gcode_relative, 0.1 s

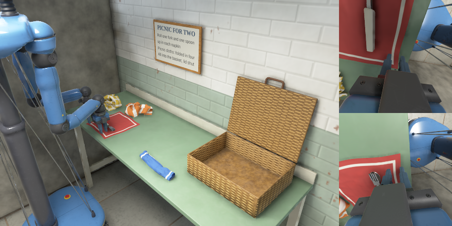R 358 -97 863, 0 1 -100, -100 0 0, 24. L 360 80 864, 0 0 -100, -100 0 0, 24. Base. Camera -270 -1525 1772, 57 67 -47, 75 -66 -3

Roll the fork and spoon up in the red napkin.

T1 G91 G1 X-0.5 Y0.1 Z-3.2
T2 G91 G1 X0.5 Y0.5 Z-3.3
